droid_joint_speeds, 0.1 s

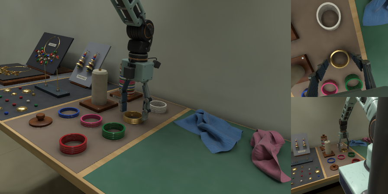R joints 13 53 9 83 -10 45 1, 602 -81 34, 0 -1 -100, -3 -100 1, 89. Torso joints 375. Base. Camera 14 -524 355, 78 53 -34, 59 -80 9

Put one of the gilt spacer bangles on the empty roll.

[0.00, 0.00, 0.00, 0.00, 0.00, 0.00, 0.00, 0.51, 0.000, 0.000, 0.000, 0.00]
